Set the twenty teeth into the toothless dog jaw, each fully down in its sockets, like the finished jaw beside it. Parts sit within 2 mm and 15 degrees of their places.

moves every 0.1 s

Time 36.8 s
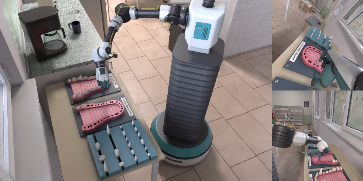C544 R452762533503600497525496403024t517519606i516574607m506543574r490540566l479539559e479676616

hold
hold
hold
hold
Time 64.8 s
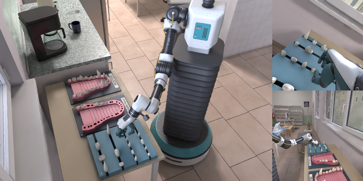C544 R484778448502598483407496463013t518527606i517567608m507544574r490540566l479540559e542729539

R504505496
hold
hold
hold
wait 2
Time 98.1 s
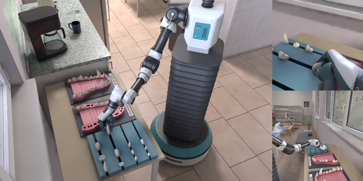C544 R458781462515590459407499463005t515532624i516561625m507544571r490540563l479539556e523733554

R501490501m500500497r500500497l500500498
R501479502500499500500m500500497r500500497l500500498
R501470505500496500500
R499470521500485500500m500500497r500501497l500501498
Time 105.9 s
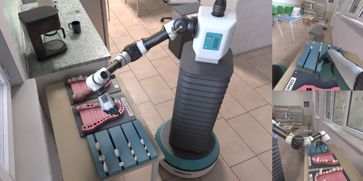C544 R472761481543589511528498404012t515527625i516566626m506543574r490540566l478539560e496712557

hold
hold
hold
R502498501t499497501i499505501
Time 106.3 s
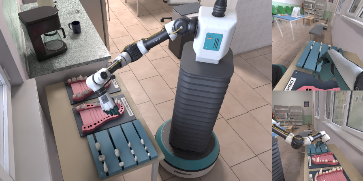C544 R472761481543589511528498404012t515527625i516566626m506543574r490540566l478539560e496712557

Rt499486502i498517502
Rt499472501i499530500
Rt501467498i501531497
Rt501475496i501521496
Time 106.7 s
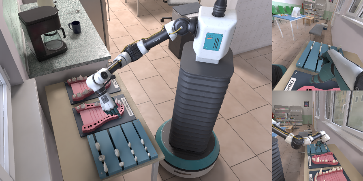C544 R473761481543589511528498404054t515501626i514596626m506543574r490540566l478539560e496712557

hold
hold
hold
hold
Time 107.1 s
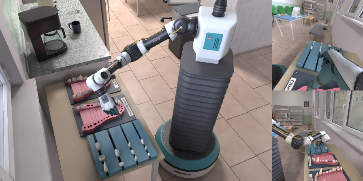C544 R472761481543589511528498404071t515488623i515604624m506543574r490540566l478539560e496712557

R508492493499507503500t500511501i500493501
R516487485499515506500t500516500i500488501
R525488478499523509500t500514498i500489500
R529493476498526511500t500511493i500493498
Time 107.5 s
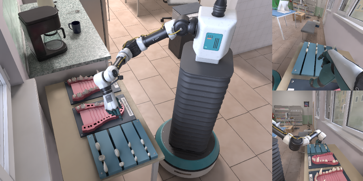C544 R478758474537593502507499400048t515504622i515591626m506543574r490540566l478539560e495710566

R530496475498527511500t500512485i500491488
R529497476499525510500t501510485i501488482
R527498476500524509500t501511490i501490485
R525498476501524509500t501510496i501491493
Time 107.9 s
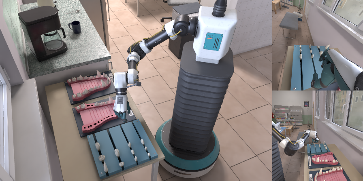C544 R488758465522597491474497403026t516519607i516577608m506543574r490540566l478539560e502720571

R524499475502525510500t500507499i501490499
R524500475503525510500t500503500i500495500
R524503475505525509500i500496500
R524506476506525509500i500498500
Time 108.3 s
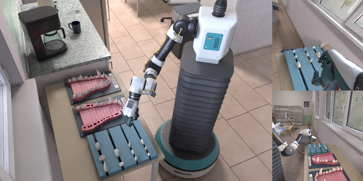C544 R496758455508599490444496417017t517524607i517569608m506543574r490540566l478539560e526741553

R525513475507527509500t500502500
R525519476509528509500t500500499i500498499l501500499
R523529477511532509500t501503498i501496498m500500498r500500498l501501498
R519536481512532509500t500500499i500499500m500501500r501500500l501500500
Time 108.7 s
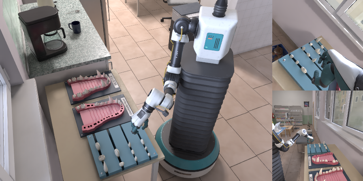C544 R504767446495600501417497444013t517526606i518565607m506543573r490540565l479539559e555745531

R514538487510526508500t500503500i500498500m500500499r500500499l500500499
R508532494506516505500t500500501i499502501m500500501r500500501l500500501
R502520499503507503500
R501511501501503501500
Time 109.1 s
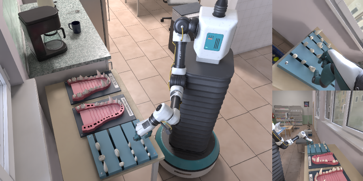C544 R506778444490599511408495462014t517526606i517567608m506543574r490540566l479539559e563742522

Ri500501500
hold
hold
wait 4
R500499501
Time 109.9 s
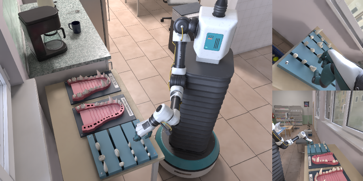C544 R506779444490599511408495462014t517526606i517568608m506543574r490540566l479539560e563742522

hold
hold
hold
R501506501t500501500i500499500
R501514501t500503499i500497499m500500499r500500498l500500499
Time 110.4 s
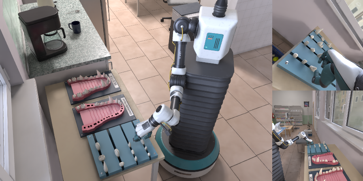C544 R506781444490599511408495462014t517527606i517567608m506543574r490540566l479539560e563742522

R501518501t500501500i500499500m500500501r500501500l501500500
R501514500t500503499i500498499m500500498r500500499l500500498
R501507500t500503501i500496501m500500501r500500501l500500501
R501502501t500503501l500500501
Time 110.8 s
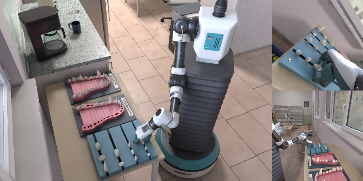C544 R506786444490599511408495462008t517530606i518564608m507543573r490540565l479539559e563742523

R501500501t500503501i500496501
Ri501495500
Rt501499500i501494500
Rt501497500i501494500
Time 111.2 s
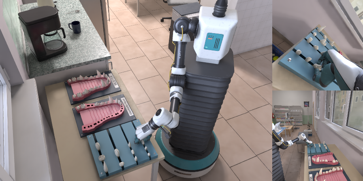C544 R506786444490599511408495462005t517531607i519558609m507543574r490540566l479539560e563742523

Rt500500499i500499499
Rt500504498i500499498m500500499r500500499l500500499
Rt500506498i500499498m500500497r500500497l501500497
Ri500497499
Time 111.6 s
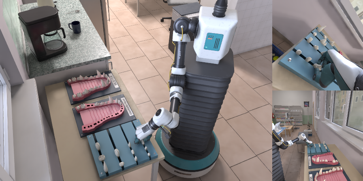C544 R506786444490599511408495462003t518532606i518558608m507543572r490540564l479539558e563742523

R501495500t500503499m500500497r500500497l501500497
R500491500t500502499m500500497r500500497
R499478501500499500500i501496498m500500497r500500497l500500498
R495468505500495500500m500500497l500501498
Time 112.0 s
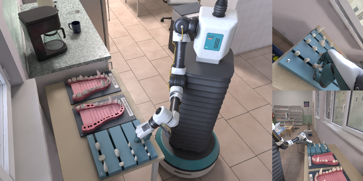C544 R506782444490599511408495461003t518533607i518558608m507543569r490540561l479539555e563742523

R480469514500482500500
R466480525500468500500m500500498r500501498l500501499
R456490531500459501500
R455494531500457501500m500501498l500501499
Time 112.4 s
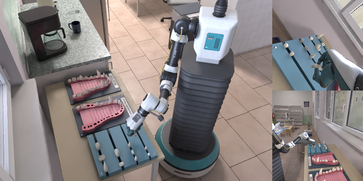C544 R492775453486599506432495427003t518533607i519558608m507543566r490541559l479541554e551746536

R457497530500458501500
R460498528500461500500
R463499527500463500500r499501499
R464499525500465499500
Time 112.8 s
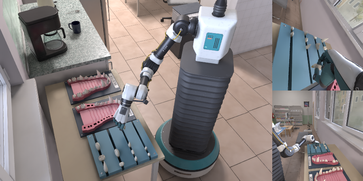C544 R477775464484599499477495403003t518533607i519558608m507544565r490542558l478541553e523740558

R464499525500465499500
R463498525500466499500
R464499524500468500500
R465498522500470500500
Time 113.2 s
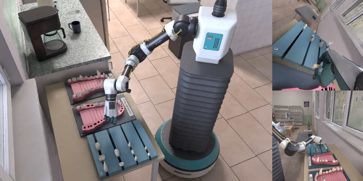C544 R463775473487599493521496402003t518533607i519558608m507544565r490542558l478541553e503722568

R467499521500471499500
R467499521500470500500
R471501519500473500500
R478506515499481500500
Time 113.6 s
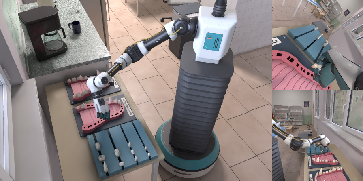C544 R450776481491599488555495417003t518533607i519558608m507544565r490542558l478541553e497715559

R486509511500489499500
R493507507500494500500
hold
R501498502
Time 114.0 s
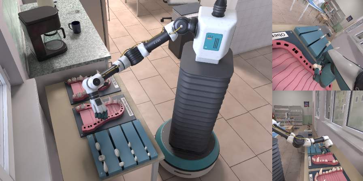C544 R447779483492599487561494421003t518533607i519558608m507544565r490542558l478541553e497713550

R502498502
hold
hold
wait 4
R503497501
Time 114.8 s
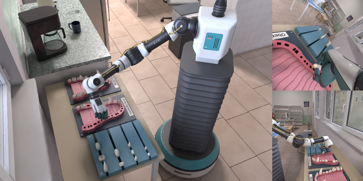C544 R447779483492599487561495421003t518533607i519558608m507544565r490542558l478541553e497713550

hold
hold
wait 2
R502499500500499501500
R502501500
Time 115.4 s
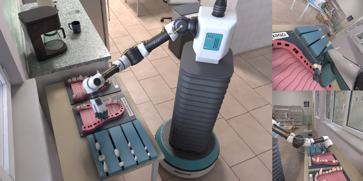C544 R447779483492599487562495421003t518533607i519558608m507544565r490542558l478541553e497713551

R503503500
R502504501500499500500
R502504501
R502504501
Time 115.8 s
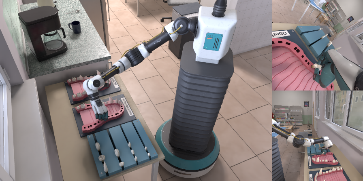C544 R448781483492599487562495422003t518533607i519558608m507544565r490542558l478541553e498714549

R502504501
R502504501
R502504501
R502504500
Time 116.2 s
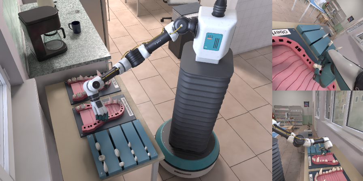C544 R447784483492599487562495422003t518533607i519558608m507544565r490542558l478541553e499714546

R503504500
hold
R503499501
hold
hold
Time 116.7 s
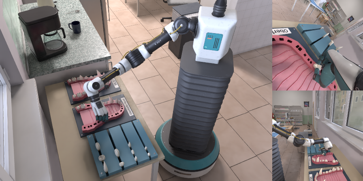C544 R448785483492599487562495422004t517533607i518558608m507544565r490542558l478541553e499714545

Rt499501499i500497498
R502497501t500501500i500499500
Rt500498500i500502500
R502496500t500496500i500504500
R502494500t500495500i500504500
R502490501i500503500
R502480501500501500500t500500499i499503500m500499504r500499502l500500502
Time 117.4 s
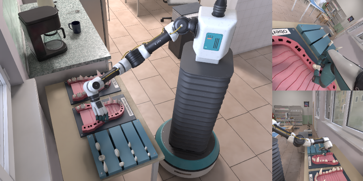C544 R448783483492599487563495422011t517528607i518563608m507544565r490542558l478541553e499714546

R505471499500504500500t500499500i499504500m500500506r500499504
R513469491500511500500m500500506l501498503
R524476483501518499500t500499500m500500505l500499503
R532485475501523498500r500500502
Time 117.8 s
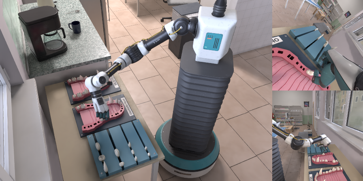C544 R451774479490599489552496415013t518527607i517566608m507544572r490541562l478540556e497714559

R536491471500526498500r500500502l500500502
R539496468500528497500i500500499r500500502
R539498467500530497500r500500502
R541498465500532497500r500500502l501500501
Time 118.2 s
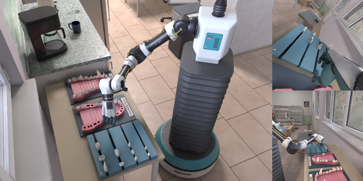C544 R465772468490599494518496402013t518527606i517566608m507544574r490541564l478540558e504723563

R543498464499533497500
R545498462499535498500
R546498460499537498500l500499501
R547498459499538498500
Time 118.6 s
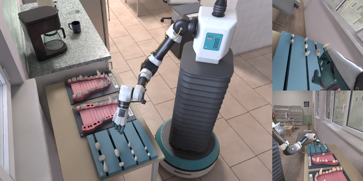C544 R481772453492600497473495404013t518527606i517566607m507544574r490541566l479540559e525739549

R548498458499539497500
R549499458499539497500
R551499457499540498500
R550503459499539498500
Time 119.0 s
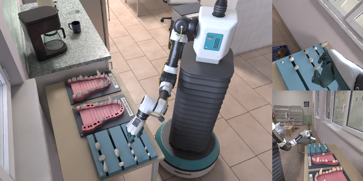C544 R500772437495600498428495431013t518527606i517566607m507544574r490540566l478539560e552742525

R547506461499537499500
R535511471498527500500
R522516482499515500500
R509515494
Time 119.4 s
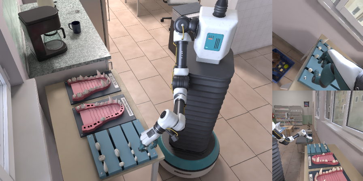C544 R514776424495600499408495462013t518527606i517566607m507544574r490540566l478539560e565735511

R504508498499502500500
R502502500
hold
hold
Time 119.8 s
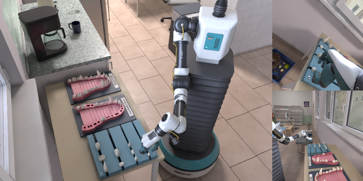C544 R515779424495600498407495463013t518527606i517566607m507544574r490540566l478539560e566734510

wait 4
R500498501
hold
R500499501
hold
hold
R501498501
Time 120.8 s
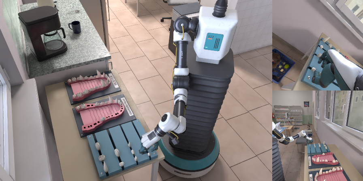C544 R514779424495600498407495463013t518527606i517566607m507544574r490540566l478539560e565734510

R501501501t500501500i500499500
R502509501t500503499i500497499m500500499r500500499l501500498
R502516502t500501500i500499500m500500501r500500501l501500500
R502517502t500503499i500498499m500500499r500500499l501500499
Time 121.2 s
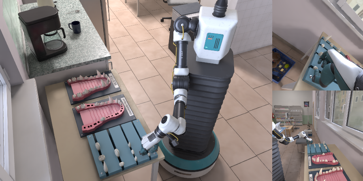C544 R515784424495600498407495463010t518529606i518565607m507544574r490540566l479539559e565734510

R501512501t500504501i500496501m499500501r500500501l500500501
hold
R501501500t500503501i501496501m500500501
Rt500502500i501495500
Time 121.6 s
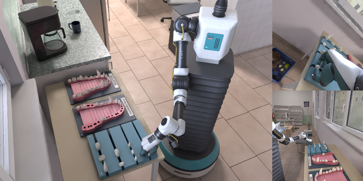C544 R515786424495600498407495463004t518533607i518560608m506543574r490540566l479539560e565734511

Rt500502500i501495500
R501499501t500497500i500495500
Rt500500499i500498499
Rt500503498i500498498m500500497r500500497l501500498
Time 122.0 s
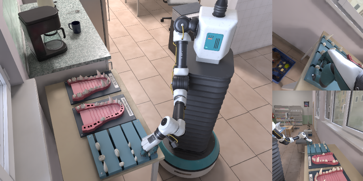C544 R514787424495600498407495463003t518532606i519557608m506543574r490540566l479539560e565734511

Rl501500497
Rt500504498i500497498m500500497r500500497
R501497500m500500497r500500497l500500497
R501494500m500500497r500500497
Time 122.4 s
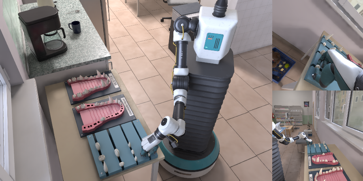C544 R514786424495600498407495463002t518534606i518558608m507544570r490540562l479539556e565734511

R501487501m500500497r500500497l500500498
R500475502500499500500
R495467507501495500500i501496498m500500497r500501498l500501498
R484468520501486500500
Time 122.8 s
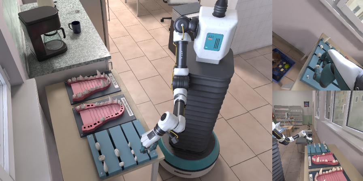C544 R513778425496600498409495460002t518534606i518558608m507544566r490541559l478540554e565735511

R474476534500477500500
R465485546500469500500
R460491551500465501500
R457496553500464501500
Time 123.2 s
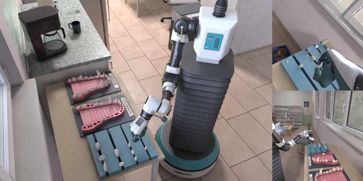C544 R499773443496600497432495427002t518534606i519558608m507544565r490541559l478540553e553744529

R458497552500464501500
R462498549500465500500
R464498548500467500500
R465498546500469499500
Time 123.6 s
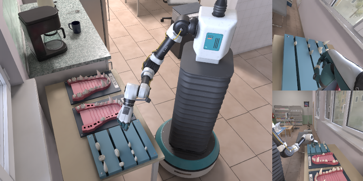C544 R484773462497600496472495404002t518534606i519558608m507544565r490541559l478540553e524740558

R466498543500471499500
R467498541500472499500
R468499540500473499500
R468500539500474499500
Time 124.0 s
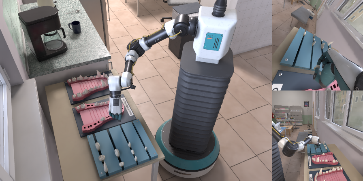C544 R472773478500600495510495401002t518534606i519558608m507544565r490541559l478540553e501717576

R469502537500476499500
R472505533500479500500
R480511524500485500500
R488514515500491500500
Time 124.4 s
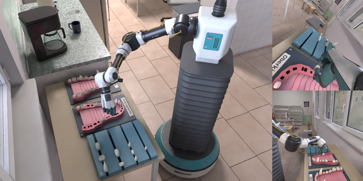C544 R462776490501600495534495406002t518534606i519558608m507544565r490541559l478540553e493705578

R496511508500496499500
R499504504t500502499m500501500r500501499l500501500
hold
hold
hold
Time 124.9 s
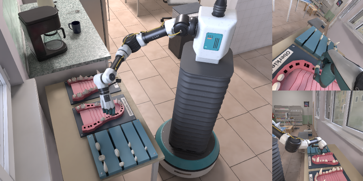C544 R461779491502600495536495407002t518534606i519558608m507545565r490542558l478541553e494707576

hold
hold
hold
hold
R502499499
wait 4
R502499499
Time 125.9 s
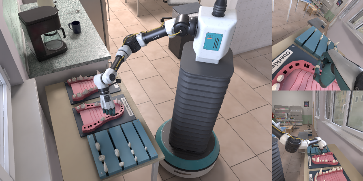C544 R461779491502600495536495407002t518534606i519558608m507545565r490542558l478541553e495707576

R502501499500500501500
R502503499
R502504500
R501504500
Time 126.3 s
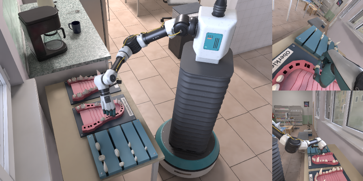C544 R462780491501600495536495407002t518534606i519558608m507545565r490542558l478541553e495709576

R501504500
R502505500
R502505500
R502505500
